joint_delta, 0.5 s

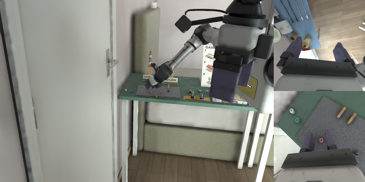R joints 74 96 -116 111 16 -55 -65, 332 -652 51, 40 -59 -70, -83 -56 0, 34. L joints 10 116 11 118 -58 93 -10, 342 432 451, 6 0 -100, -63 -77 -4, 94. Torso joints 541. Camera 544 833 598, -8 -93 -36, -100 8 2

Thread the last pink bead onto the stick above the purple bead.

R486481486484478508536500
